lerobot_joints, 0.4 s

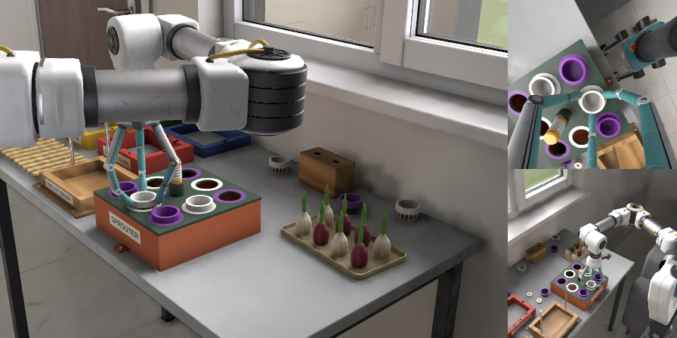R joints 94 30 -88 113 -92 92 142, 419 -14 92, 0 0 -100, -51 86 0, 45, tips 0 -29 199, 26 14 199, -25 14 199. Torso joints 253. Base. Camera -128 -1004 605, 59 72 -38, 78 -63 0
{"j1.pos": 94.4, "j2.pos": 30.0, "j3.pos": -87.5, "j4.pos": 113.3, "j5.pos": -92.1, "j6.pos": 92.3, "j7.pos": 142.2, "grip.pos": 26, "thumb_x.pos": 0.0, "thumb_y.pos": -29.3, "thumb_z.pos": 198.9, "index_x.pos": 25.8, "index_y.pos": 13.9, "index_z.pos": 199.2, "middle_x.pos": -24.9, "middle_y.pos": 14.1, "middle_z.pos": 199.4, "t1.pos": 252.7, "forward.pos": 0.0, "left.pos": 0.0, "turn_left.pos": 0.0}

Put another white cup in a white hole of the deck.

{"j1.pos": 94.0, "j2.pos": 30.1, "j3.pos": -87.8, "j4.pos": 113.3, "j5.pos": -92.6, "j6.pos": 91.9, "j7.pos": 142.2, "grip.pos": 30, "thumb_x.pos": 0.0, "thumb_y.pos": -32.0, "thumb_z.pos": 199.1, "index_x.pos": 28.7, "index_y.pos": 16.0, "index_z.pos": 199.5, "middle_x.pos": -28.5, "middle_y.pos": 15.6, "middle_z.pos": 199.7, "t1.pos": 252.8, "forward.pos": 0.1, "left.pos": 0.1, "turn_left.pos": 0.0}
